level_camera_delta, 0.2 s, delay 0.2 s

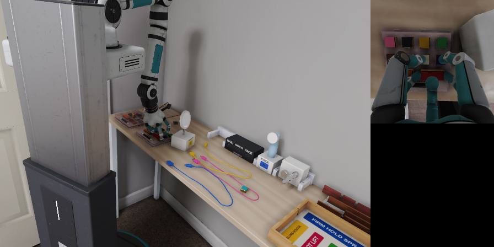R -82 594 1142, 22 95 21, -18 25 -95, 46, tips 0 -36 147, 34 -11 147, 21 29 146, 12 -17 93, -33 -11 147. Base. Camera 625, 4 42 91, 100 -9 0

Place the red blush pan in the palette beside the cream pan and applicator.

R500500500500500500507i500500500m505507500r500500501l494498500 B500500500
